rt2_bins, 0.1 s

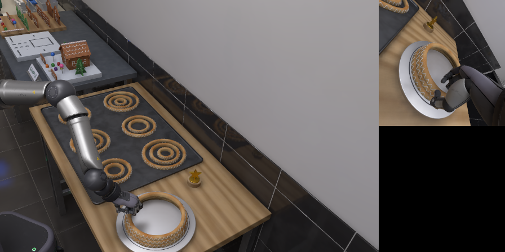R 28 -708 60, 1 0 -100, 44 -90 0, 12, tips 14 22 91, 14 57 92, 5 37 61, -8 34 55. Base. Camera -652 -1095 1022, 77 23 -60, 35 -93 9

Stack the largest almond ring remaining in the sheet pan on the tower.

0 129 128 131 128 128 128 213 128 128 128 128 129 128 128 128 128 128 128 128 128 128 128
